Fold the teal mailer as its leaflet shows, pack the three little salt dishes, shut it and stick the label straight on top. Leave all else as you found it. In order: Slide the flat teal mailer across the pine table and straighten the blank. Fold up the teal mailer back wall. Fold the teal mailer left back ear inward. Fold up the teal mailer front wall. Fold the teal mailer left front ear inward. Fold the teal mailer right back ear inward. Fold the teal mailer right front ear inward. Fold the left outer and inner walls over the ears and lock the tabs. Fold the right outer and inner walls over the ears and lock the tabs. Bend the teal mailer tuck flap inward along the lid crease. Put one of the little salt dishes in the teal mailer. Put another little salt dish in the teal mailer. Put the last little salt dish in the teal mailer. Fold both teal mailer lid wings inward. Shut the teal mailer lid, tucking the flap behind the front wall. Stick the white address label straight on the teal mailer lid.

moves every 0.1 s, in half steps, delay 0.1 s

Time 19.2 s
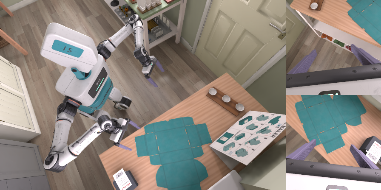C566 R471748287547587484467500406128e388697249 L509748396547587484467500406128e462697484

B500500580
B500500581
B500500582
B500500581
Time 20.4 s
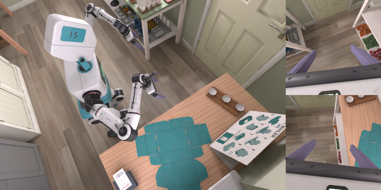C566 R509748373546587518535500406128e469697289 L468748480547587518536500407128e377697516

B500500545
R501500498 L502500500 B500500538
B500500530
L501500498 B500500523
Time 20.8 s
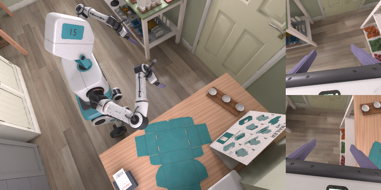C566 R510748390544587524547500412128e480697300 L455748492544587524548500412128e361697516

B500500515
R500500498 B500500507
B504500501
B514500499
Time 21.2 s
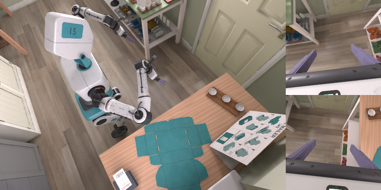C566 R509748395543587525551500414128e483697303 L451748494543587525551500414128e358697515

L502502501500502500500 B526500500
B538500500
L502502501 B548500500
L502500500 B555500499
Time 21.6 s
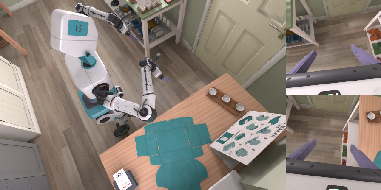C566 R518748400543587526551500414128e491697308 L460748499543587525550500414128e366697521

B560500499
B563500500
B563500500
B560500499
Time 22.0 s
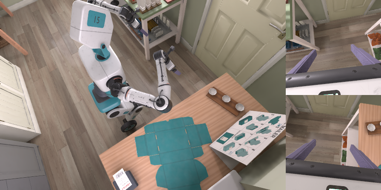C566 R544748415543587525550500414128e519697325 L486748514543587525550500414128e395697537

B555500499
B548500500
B538500500
B527500500
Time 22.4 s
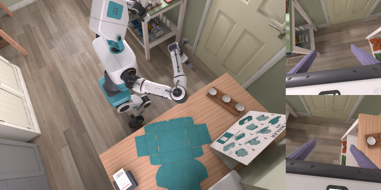C566 R564748427543587525550500414128e538697336 L506748526543587525550500413128e414697548

B516500500
B505500499
B500500495
B499500488
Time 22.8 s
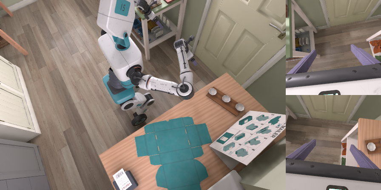C566 R569748429543587525550500413128e541697337 L511748529543587525550500413128e418697550

B500500481
B500500474
R500500498 L502500500 B500500467
B500500461
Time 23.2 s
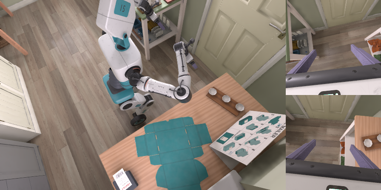C566 R569748420545587522544500410128e534697329 L518748523545587522544500410128e428697551

L501500498 B501500455
B501500449
R500500498 B500500444
B500500439
